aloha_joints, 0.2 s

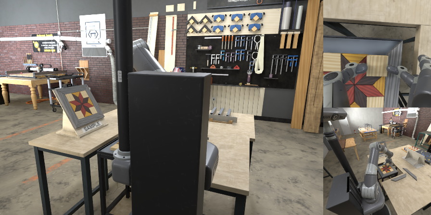R joints -62 51 -25 88 34 47 -1, 512 504 47, 4 26 -96, 100 0 4, 48, tips 0 -36 159, 30 113 166, 0 34 161, -30 114 166. Torso joints 800. Base. Camera -599 -188 543, 90 38 -24, 39 -92 1
[-1.076, 0.886, -0.443, 1.533, 0.602, 0.820, -0.018, 0.31, 0.000, -0.036, 0.159, 0.030, 0.113, 0.166, 0.000, 0.034, 0.161, -0.030, 0.114, 0.166, 0.800, 0.000, 0.000, 0.000]

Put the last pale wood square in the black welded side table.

[-1.070, 0.889, -0.437, 1.536, 0.612, 0.812, -0.021, 0.30, 0.000, -0.034, 0.159, 0.030, 0.112, 0.166, 0.000, 0.033, 0.161, -0.030, 0.113, 0.166, 0.800, 0.000, 0.000, 0.000]
